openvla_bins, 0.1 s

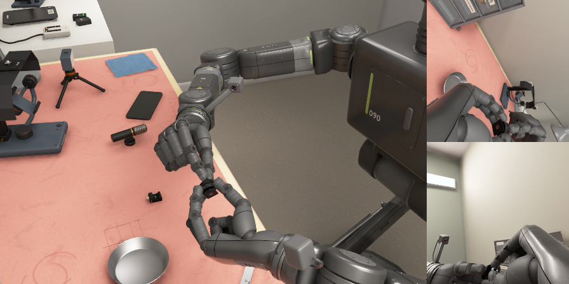R -13 48 605, 34 76 -55, -57 -30 -77, 0, tips 13 37 124, 17 55 125, 6 45 63, -10 43 56, -22 42 51. L -6 72 587, -33 -72 61, 84 -52 -15, 14, tips 14 -30 124, 24 -59 125, 7 -61 125, -10 -43 56, -22 -42 51. Camera 616, 0 -81 -58

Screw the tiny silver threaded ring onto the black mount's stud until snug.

128 128 128 136 146 114 0 129 128 128 128 128 128 128 128 128 128 128 128 128 128 128 128 128 128 128 128 128 1 128 128 128 128 128 128 128 128 128 128 128 128 128 128 128
